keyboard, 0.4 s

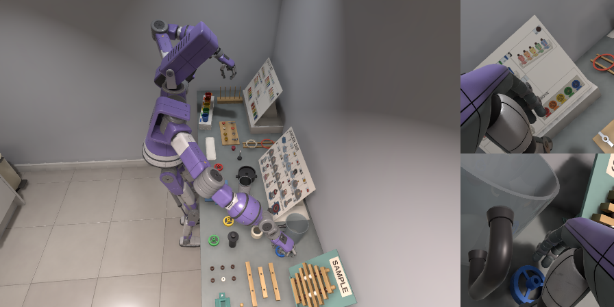R 286 1184 543, 0 100 0, 91 0 -42, 58, tips 15 10 124, 24 83 125, 6 84 125, -10 40 66. L 21 877 1502, 0 100 0, -100 0 8, 26, tips 15 -26 124, 23 -68 125, 6 -67 125, -10 -40 66. Base. Camera 2070, 3 72 69, 100 -4 0

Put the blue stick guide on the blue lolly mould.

R> d1 f6 L> x1
